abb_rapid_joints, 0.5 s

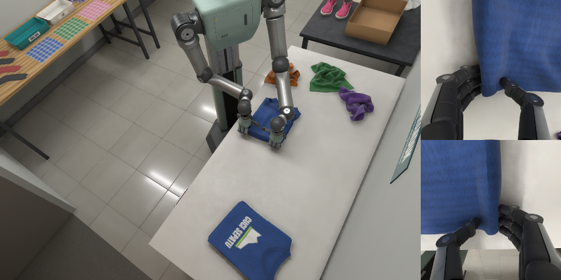R joints -4 -5 -36 89 66 -85 24, 361 -50 823, -2 4 -100, 58 -81 -4, 32, tips 0 -28 145, 23 21 147, 0 22 146, -23 22 147. L joints 28 -3 -23 52 -46 -85 14, 519 80 821, -10 13 -99, -60 78 16, 29, tips 0 25 145, 23 -24 146, 0 -22 147, -23 -20 147. Torso joints 934. Base. Camera 1257 -408 2266, -54 7 -84, 34 93 -14
T_ROB_R: MoveAbsJ [-4.2,-5.5,-35.5,88.6,65.9,-84.9,23.7], vmax, fine, tool0;
T_ROB_R: g_MoveTo 31.8;
T_ROB_R: Set_thumb [0.0,-27.9,144.7];
T_ROB_R: Set_index [23.0,21.4,146.6];
T_ROB_R: Set_middle [0.0,21.6,146.4];
T_ROB_R: Set_ring [-23.0,21.6,146.7];
T_ROB_L: MoveAbsJ [27.7,-2.6,-23.2,51.9,-45.9,-85.1,14.3], vmax, fine, tool0;
T_ROB_L: g_MoveTo 29.5;
T_ROB_L: Set_thumb [0.0,25.2,145.1];
T_ROB_L: Set_index [23.0,-23.8,146.3];
T_ROB_L: Set_middle [0.0,-22.0,146.6];
T_ROB_L: Set_ring [-23.0,-20.4,146.8];
Set_torso [933.9];
Set_base [0.0,0.0,0.0];

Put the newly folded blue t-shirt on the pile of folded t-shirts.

T_ROB_R: MoveAbsJ [-3.4,-4.4,-39.1,87.9,67.8,-83.8,24.6], vmax, fine, tool0;
T_ROB_R: g_MoveTo 22.4;
T_ROB_R: Set_thumb [0.0,-27.0,144.7];
T_ROB_R: Set_index [23.0,12.0,146.9];
T_ROB_R: Set_middle [0.0,12.8,146.6];
T_ROB_R: Set_ring [-23.0,12.2,146.8];
T_ROB_L: MoveAbsJ [26.3,-1.6,-22.7,54.0,-46.7,-84.9,14.6], vmax, fine, tool0;
T_ROB_L: g_MoveTo 5.2;
T_ROB_L: Set_thumb [0.0,17.4,145.1];
T_ROB_L: Set_index [23.0,-16.2,146.4];
T_ROB_L: Set_middle [0.0,-13.2,146.9];
T_ROB_L: Set_ring [-23.0,-10.5,147.0];
Set_base [0.1,-0.1,0.0];
